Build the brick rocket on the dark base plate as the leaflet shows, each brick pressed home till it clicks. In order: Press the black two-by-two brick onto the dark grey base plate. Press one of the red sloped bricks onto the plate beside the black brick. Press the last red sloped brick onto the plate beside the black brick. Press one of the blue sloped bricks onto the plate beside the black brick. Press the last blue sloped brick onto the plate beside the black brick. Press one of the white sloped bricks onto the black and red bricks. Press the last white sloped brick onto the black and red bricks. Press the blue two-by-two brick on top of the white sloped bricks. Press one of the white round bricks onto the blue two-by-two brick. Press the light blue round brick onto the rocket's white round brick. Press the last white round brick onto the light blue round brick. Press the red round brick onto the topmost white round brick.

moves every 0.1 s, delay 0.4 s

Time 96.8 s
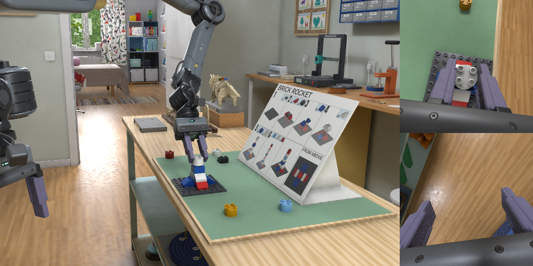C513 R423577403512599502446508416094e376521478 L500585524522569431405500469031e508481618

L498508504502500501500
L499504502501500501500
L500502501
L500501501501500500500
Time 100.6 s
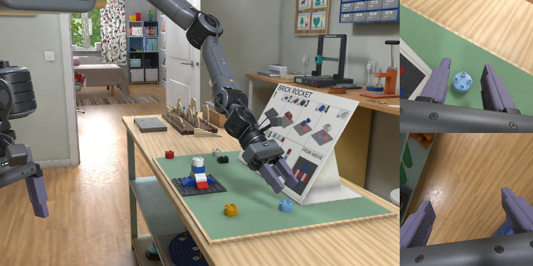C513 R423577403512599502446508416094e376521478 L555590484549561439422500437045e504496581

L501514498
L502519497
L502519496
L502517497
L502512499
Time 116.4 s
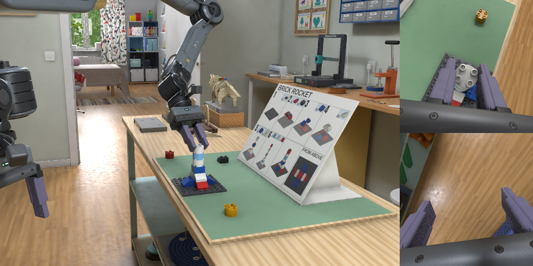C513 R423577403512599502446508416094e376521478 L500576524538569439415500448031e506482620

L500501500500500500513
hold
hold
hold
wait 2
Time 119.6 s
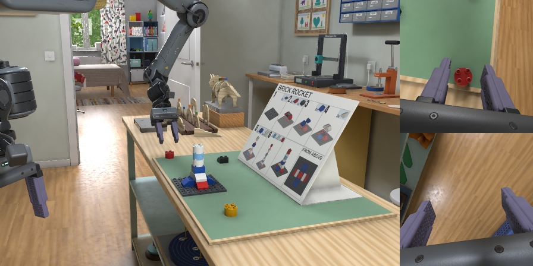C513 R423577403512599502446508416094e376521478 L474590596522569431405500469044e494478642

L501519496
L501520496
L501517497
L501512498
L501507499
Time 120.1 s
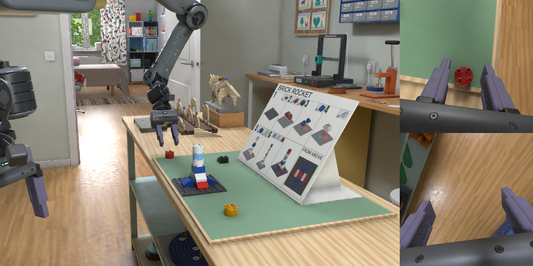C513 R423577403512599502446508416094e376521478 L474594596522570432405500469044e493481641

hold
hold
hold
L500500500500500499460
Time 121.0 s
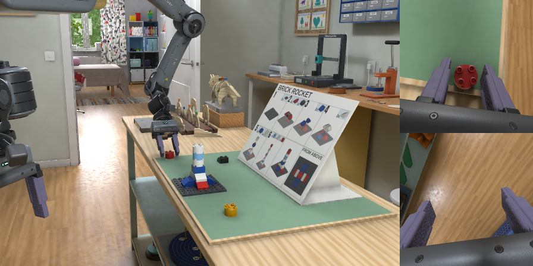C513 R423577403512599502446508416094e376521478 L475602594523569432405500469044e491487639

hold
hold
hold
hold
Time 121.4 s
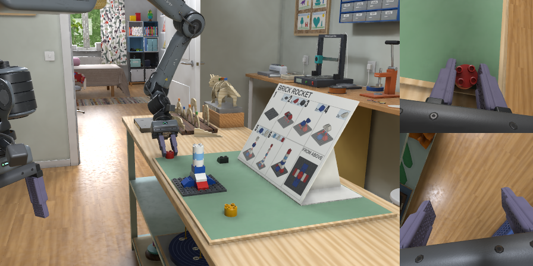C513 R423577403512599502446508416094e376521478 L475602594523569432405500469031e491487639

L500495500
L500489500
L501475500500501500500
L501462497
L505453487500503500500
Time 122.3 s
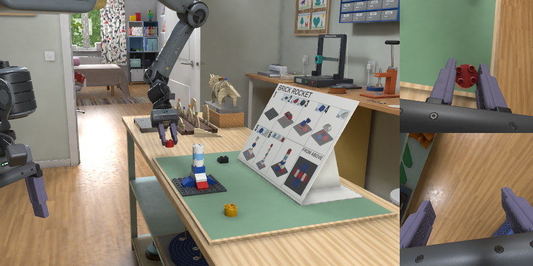C513 R423577403512599502446508416094e376521478 L475589593522570432405501470031e494478642

L520482443499506500500
L520487443499507500500
L520490443500507500500
L521491442501507500500
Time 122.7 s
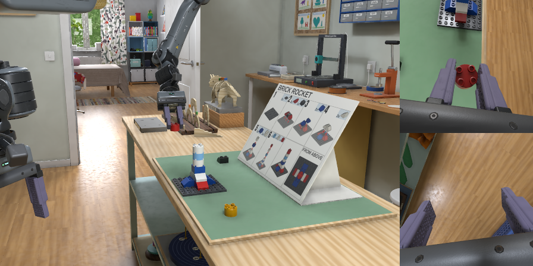C513 R423577403512599502446508416094e376521478 L481572575515570430402500479031e498458646

L521493442501506500500
L520496445500504500500e515517474
L517500451500503500500
L512506466
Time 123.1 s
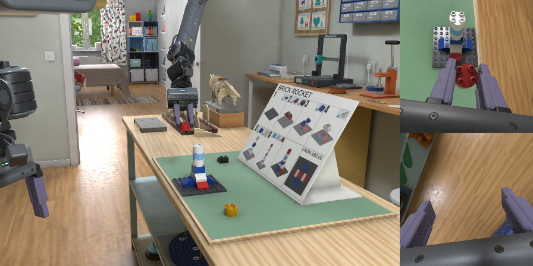C513 R423577403512599502446508416094e376521478 L490566549508569428401500489031e501457643

L506512482
L503511493
L501507498
L500503501
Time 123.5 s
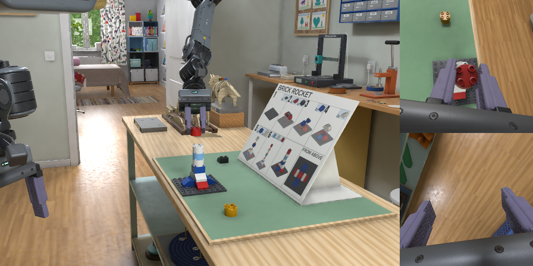C513 R423577403512599502446508416094e376521478 L498565526504569428400501495031e507464633

L499501501
hold
hold
L500500500
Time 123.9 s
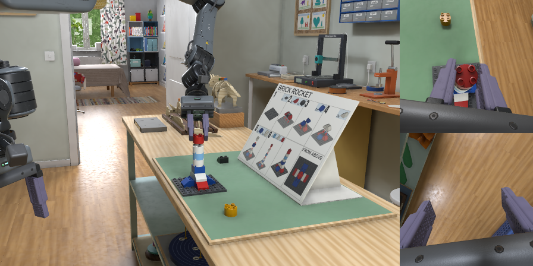C513 R423577403512599502446508416094e376521478 L499569523504570428400501495031e508469628

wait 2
L500501500
L500502500
L500502500
L500502500
L500503500
L500503500
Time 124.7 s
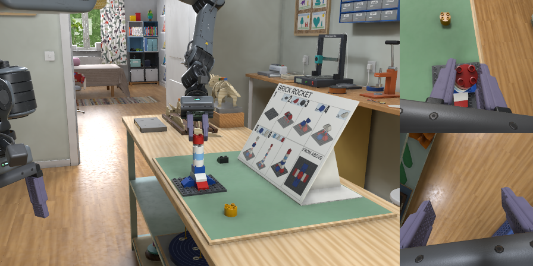C513 R423577403512599502446508416094e376521478 L499569524504569428400501495031e508469628

L499505501
L499507502501500500500
L498510503502500500500
L498512505503500500500
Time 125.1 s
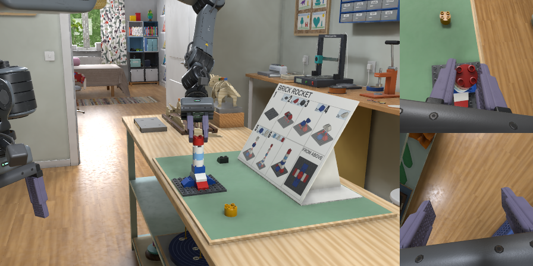C513 R423577403512599502446508416094e376521478 L499570524504569428400501495031e508470628

L498512505
hold
L498508504502500500500
L499504502501500500500
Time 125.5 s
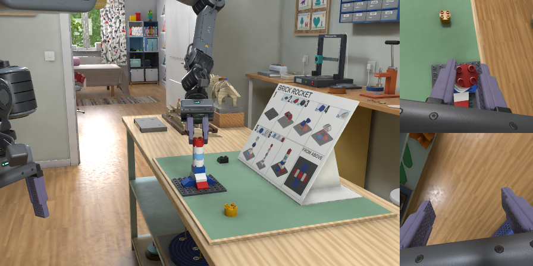C513 R424577403512599502446508416094e376521478 L499571524504569428400501495031e508470627

L500502501501500500500
L500501500
hold
hold
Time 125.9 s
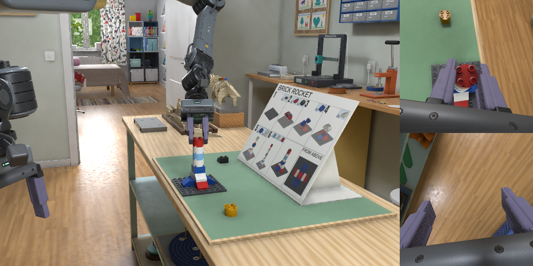C513 R424577403512599502446508416094e376521478 L499571524504569428400501495031e508470628

L500501500500500500514
hold
hold
hold
hold
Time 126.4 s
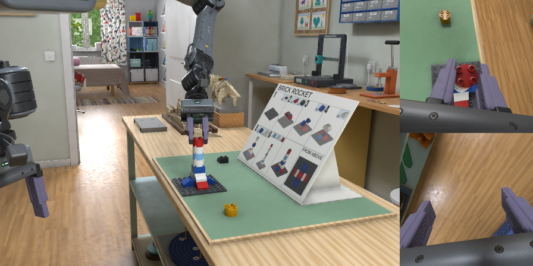C513 R423577403512599502446508416094e376521478 L499571524504569428400500495031e508470628

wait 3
L500496500500500500540
L500491501500500500540
L499482501500500500540
L496474503501500500540
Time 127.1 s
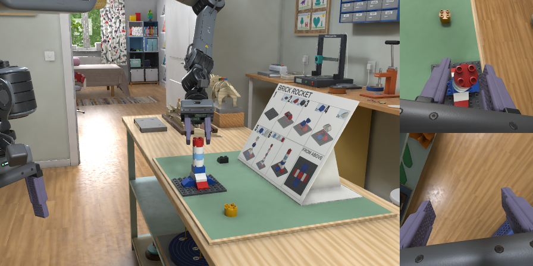C513 R423577403512599502446508416094e376521478 L499572524504569428400500495045e508471627

L488470512503500500540
L478471522504500501527
L470480529504500501500
L468490530504500500500
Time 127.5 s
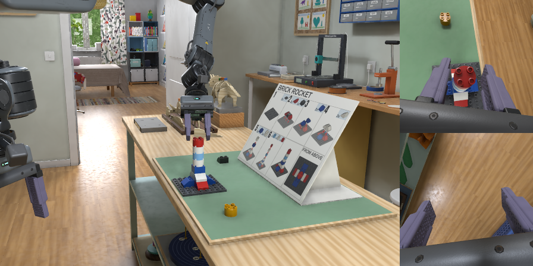C513 R423577403512599502446508416094e376521478 L499567524504569428400501495049e508468629

L474496524
L482498517
L490499510
L494499505
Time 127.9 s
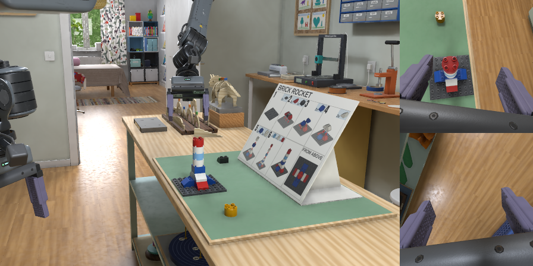C513 R423577403512599502446508416094e376521478 L490556533503573432400500495090e505458638

hold
hold
hold
hold
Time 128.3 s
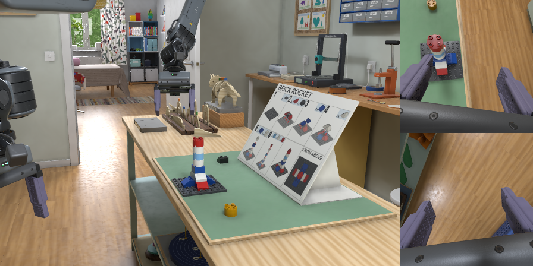C513 R423577403512599502446508416094e376521478 L482554541504574433400501495090e502455643

hold
hold
hold
hold
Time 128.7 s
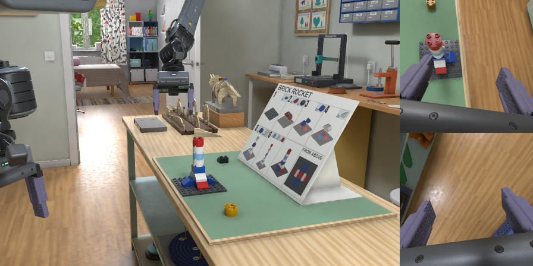C513 R423577403512599502446508416094e376521478 L481554541503574433400500495090e502454643

hold
hold
hold
hold
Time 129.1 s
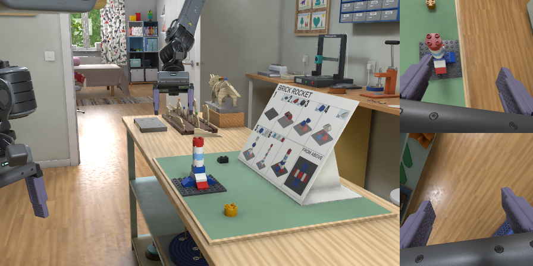C513 R423577403512599502446508416094e376521478 L481554541503574433400500495090e502454643

done
